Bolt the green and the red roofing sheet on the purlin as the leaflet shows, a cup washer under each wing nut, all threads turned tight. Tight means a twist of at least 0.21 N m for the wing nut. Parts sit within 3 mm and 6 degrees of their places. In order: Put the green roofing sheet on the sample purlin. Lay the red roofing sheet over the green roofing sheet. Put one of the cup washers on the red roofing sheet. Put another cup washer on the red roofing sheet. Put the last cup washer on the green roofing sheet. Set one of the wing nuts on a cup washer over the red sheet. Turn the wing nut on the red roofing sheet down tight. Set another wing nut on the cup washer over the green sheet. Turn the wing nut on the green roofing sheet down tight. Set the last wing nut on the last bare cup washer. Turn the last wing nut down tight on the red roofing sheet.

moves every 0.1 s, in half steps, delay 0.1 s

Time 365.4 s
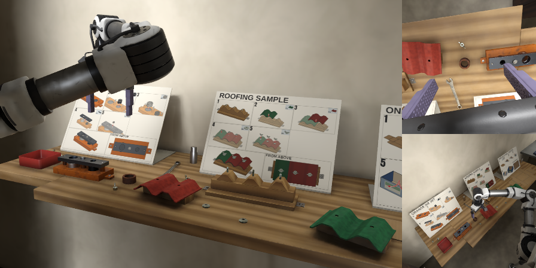C513 R435540499500600501404500528110e473498418

hold
E509502
E532508
E565516
E599524
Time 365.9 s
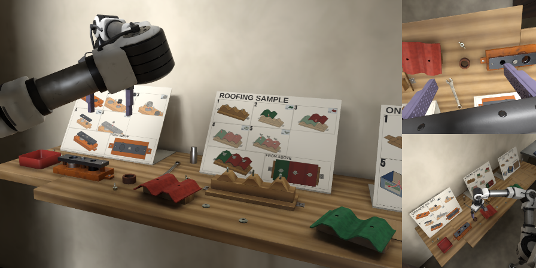C513 R435540499500600501404500528110e473498418

E625530
E640534
E642534
E629531
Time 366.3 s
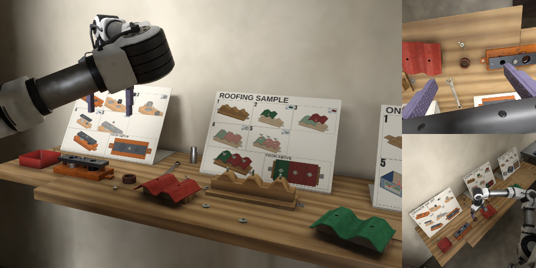C513 R435540499500600501404500528110e473498418

E604525
E568516
hold
hold
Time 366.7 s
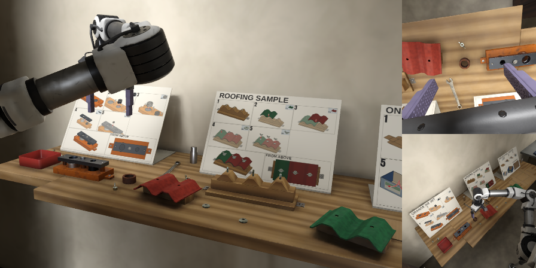C513 R435540499500600501404500528110e473498418

hold
hold
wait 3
R500494500e500494500
R500478500e500478500
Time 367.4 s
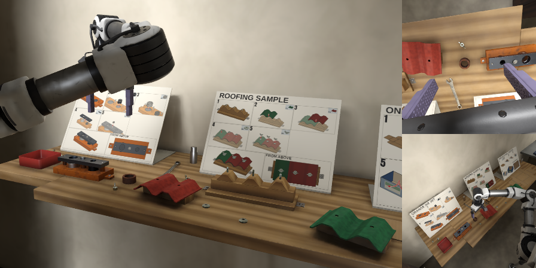C513 R435539499500600501404500528110e473497418

R500462500e500462500
R500452500e500454500
R500448500e498452500
R500452500e498456500
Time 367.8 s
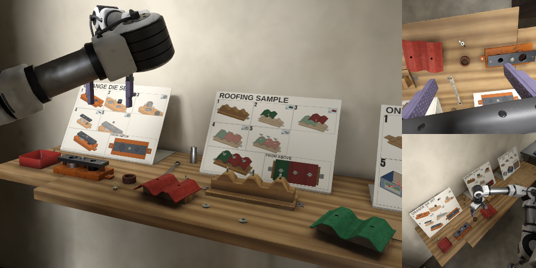C513 R435531499500600501404500528110e473488418

R500464500e500462500
R500480500e502474500
hold
hold
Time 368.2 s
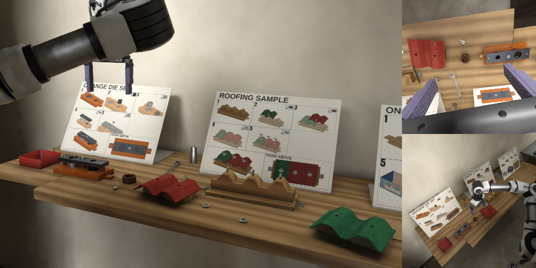C513 R435525499500600501404500528110e473483418

hold
hold
R500500500500546500460
R500500500500590500460e495482493
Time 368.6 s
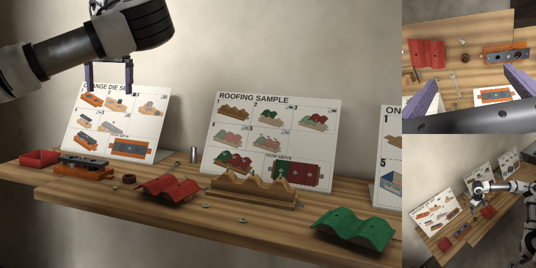C513 R435525499500600501405500531110e472482417

R500500500500610500460e497488495
R500500500500610500460e502504502
R500500500500610500460e500498498
R500500500500610500460e502504500
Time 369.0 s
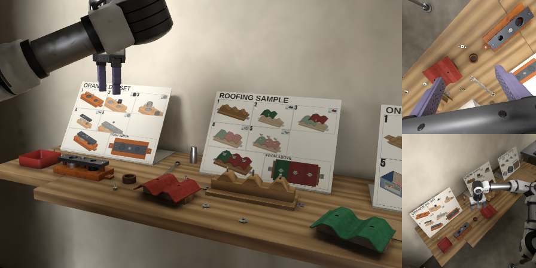C513 R435525499500600501455500589070e472480417

R500500500500612500460e498494498
R500500500500612500460e500502500
R500498500500612500460e500500500
R500500500500610500473e501506504
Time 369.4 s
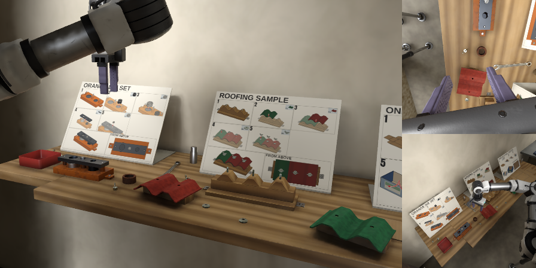C513 R435525499500600500544500590036e472481417

R500500500500610500500e500498498
R500500500500604500500e502504500
R500500500500568500500
hold
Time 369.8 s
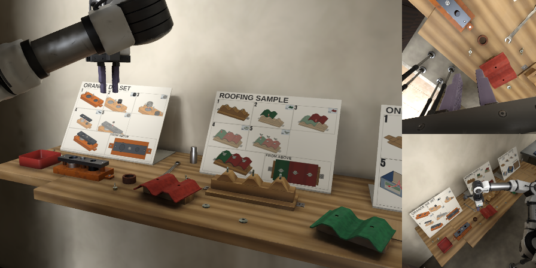C513 R435525499500600500590500545023e472481417

hold
hold
B500502495
B500508482
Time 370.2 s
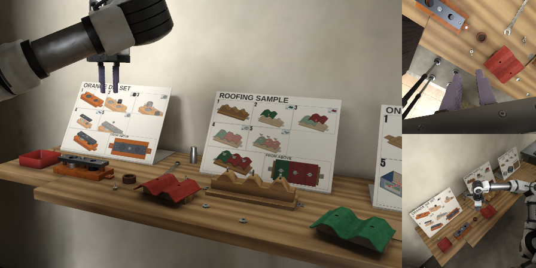C513 R435525499500600500592500540023e472481417

B500517465
B500524450
B501528441
B501529439
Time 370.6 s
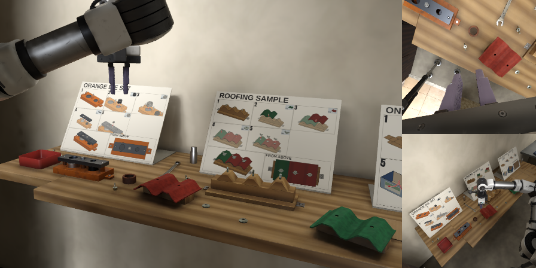C513 R447525492500600501596500528023e473481406

B501526445
R500500500 B500519459
B500511477
hold
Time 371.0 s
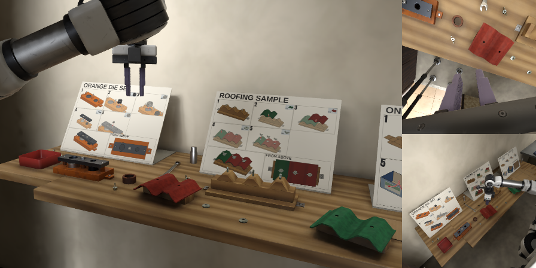C513 R457525484500600501599500516023e472481396

hold
hold
hold
hold
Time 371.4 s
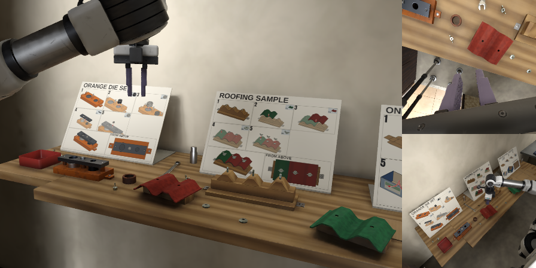C513 R457525484500600501599500516023e472481396

E498500
E482493
E452482
E419469
E397461
